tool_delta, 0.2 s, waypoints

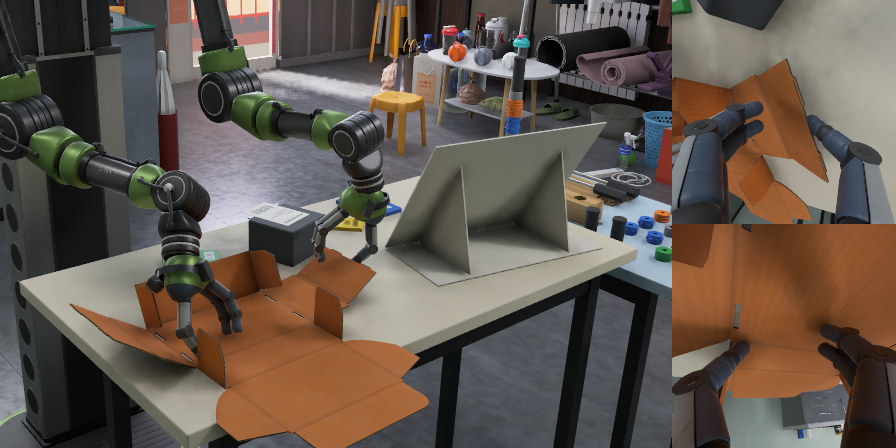R -170 733 1276, 40 91 -12, 38 -5 92, 76, tips 0 -47 145, 12 47 146, -12 46 147. L 22 698 1529, -42 90 -13, 88 43 19, 45, tips 0 32 146, 12 -31 146, -12 -30 146. Base. Camera 1555, 1 38 92, 100 -3 0

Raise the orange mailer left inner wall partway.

R505500508500501500504t500499500i500504501m500500500 L482464471495480477499t500500500i500500500m500500500 B500500500
